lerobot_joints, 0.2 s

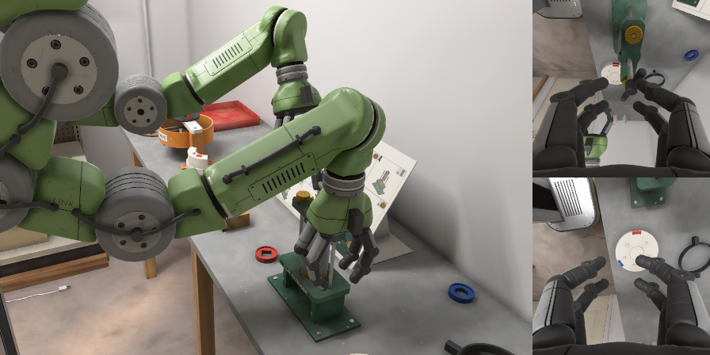R joints 11 -37 91 62 113 156 109, 421 -265 261, 0 0 -100, 99 -12 0, 38, tips 18 -27 146, 18 27 146, -18 27 146, -18 -27 146. L joints -15 -1 73 51 149 147 -31, 508 -36 340, -1 -46 -89, 100 -1 0, 35, tips 18 26 146, 18 -25 147, -18 -26 147, -18 26 147. Torso joints 812. Base. Camera 23 -776 756, 42 78 -46, 89 -46 2
{"right_j1.pos": 11.2, "right_j2.pos": -37.0, "right_j3.pos": 90.7, "right_j4.pos": 62.0, "right_j5.pos": 113.1, "right_j6.pos": 155.7, "right_j7.pos": 108.7, "right_grip.pos": 30, "right_thumb_x.pos": 18.2, "right_thumb_y.pos": -27.3, "right_thumb_z.pos": 146.3, "right_index_x.pos": 18.4, "right_index_y.pos": 27.1, "right_index_z.pos": 146.4, "right_middle_x.pos": -18.4, "right_middle_y.pos": 26.6, "right_middle_z.pos": 146.5, "right_ring_x.pos": -18.4, "right_ring_y.pos": -26.6, "right_ring_z.pos": 146.5, "left_j1.pos": -15.4, "left_j2.pos": -1.3, "left_j3.pos": 72.7, "left_j4.pos": 51.1, "left_j5.pos": 149.4, "left_j6.pos": 147.1, "left_j7.pos": -31.1, "left_grip.pos": 28, "left_thumb_x.pos": 18.2, "left_thumb_y.pos": 25.9, "left_thumb_z.pos": 146.0, "left_index_x.pos": 18.4, "left_index_y.pos": -25.1, "left_index_z.pos": 146.9, "left_middle_x.pos": -18.4, "left_middle_y.pos": -25.9, "left_middle_z.pos": 146.6, "left_ring_x.pos": -18.4, "left_ring_y.pos": 25.9, "left_ring_z.pos": 146.5, "t1.pos": 811.8, "forward.pos": 0.0, "left.pos": 0.0, "turn_left.pos": 0.0}

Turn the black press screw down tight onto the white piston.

{"right_j1.pos": 11.1, "right_j2.pos": -36.5, "right_j3.pos": 90.3, "right_j4.pos": 61.9, "right_j5.pos": 113.3, "right_j6.pos": 155.6, "right_j7.pos": 108.9, "right_grip.pos": 30, "right_thumb_x.pos": 18.1, "right_thumb_y.pos": -27.7, "right_thumb_z.pos": 146.2, "right_index_x.pos": 18.4, "right_index_y.pos": 27.8, "right_index_z.pos": 146.4, "right_middle_x.pos": -18.4, "right_middle_y.pos": 26.9, "right_middle_z.pos": 146.3, "right_ring_x.pos": -18.4, "right_ring_y.pos": -26.6, "right_ring_z.pos": 146.3, "left_j1.pos": -19.9, "left_j2.pos": -4.4, "left_j3.pos": 69.9, "left_j4.pos": 61.6, "left_j5.pos": 143.0, "left_j6.pos": 142.8, "left_j7.pos": -5.1, "left_grip.pos": 29, "left_thumb_x.pos": 18.2, "left_thumb_y.pos": 25.8, "left_thumb_z.pos": 146.0, "left_index_x.pos": 18.4, "left_index_y.pos": -26.0, "left_index_z.pos": 146.1, "left_middle_x.pos": -18.4, "left_middle_y.pos": -25.8, "left_middle_z.pos": 146.4, "left_ring_x.pos": -18.4, "left_ring_y.pos": 25.6, "left_ring_z.pos": 146.4, "t1.pos": 812.4, "forward.pos": -0.1, "left.pos": 0.0, "turn_left.pos": 0.0}
